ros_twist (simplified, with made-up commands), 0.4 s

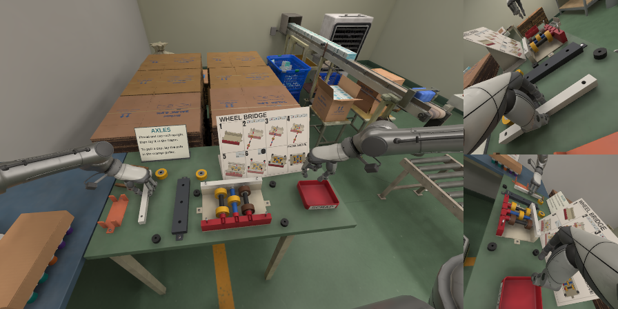R 500 -376 153, 0 0 -100, 56 83 0, 18, tips 15 27 134, 16 75 136, 7 47 80, -11 43 71. L 632 253 30, -1 0 -100, -2 100 0, 15, tips 16 -35 134, 25 -67 136, 7 -67 135, -11 -46 60. Base. Camera 138 -16 663, 71 -13 -69, -18 -98 0

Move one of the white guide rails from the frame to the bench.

right_twist: {linear: {x: 0.000, y: 0.000, z: 0.000}, angular: {x: 0.00, y: 0.00, z: 0.00}}
right_gripper: {position: 0.017}
right_thumb: {thumb_x: 0.000, thumb_y: 0.000, thumb_z: 0.000}
right_index: {index_x: 0.000, index_y: 0.000, index_z: 0.000}
right_middle: {middle_x: 0.000, middle_y: 0.000, middle_z: 0.000}
right_ring: {ring_x: 0.000, ring_y: 0.000, ring_z: 0.000}
left_twist: {linear: {x: 0.000, y: -0.001, z: -0.021}, angular: {x: 0.00, y: 0.00, z: 0.00}}
left_gripper: {position: 0.000}
left_thumb: {thumb_x: 0.000, thumb_y: 0.000, thumb_z: -0.002}
left_index: {index_x: 0.000, index_y: 0.000, index_z: 0.000}
left_middle: {middle_x: 0.000, middle_y: 0.000, middle_z: 0.000}
left_ring: {ring_x: 0.000, ring_y: 0.000, ring_z: 0.000}
cmd_vel: {linear: {x: 0.000, y: 0.000}, angular: {z: 0.000}}
